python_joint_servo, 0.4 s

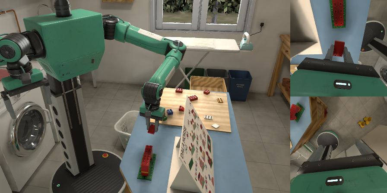R joints 124 74 -107 122 -74 98 -132, 445 -369 412, 0 0 -100, 0 -100 0, 110. L joints 73 30 -92 98 -107 82 1, 556 98 124, -1 1 -100, -93 -37 0, 31. Torso joints 780. Base. Camera 1193 -569 840, -62 60 -50, 71 71 -2
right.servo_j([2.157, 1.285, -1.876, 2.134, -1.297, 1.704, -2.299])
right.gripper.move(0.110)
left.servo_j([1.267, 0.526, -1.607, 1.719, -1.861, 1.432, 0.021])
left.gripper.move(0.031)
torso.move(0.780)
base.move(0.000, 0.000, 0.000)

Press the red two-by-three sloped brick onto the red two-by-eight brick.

right.servo_j([2.158, 1.285, -1.875, 2.135, -1.296, 1.704, -2.298])
left.servo_j([1.270, 0.236, -1.567, 1.359, -1.847, 1.448, 0.161])
left.gripper.move(0.000)
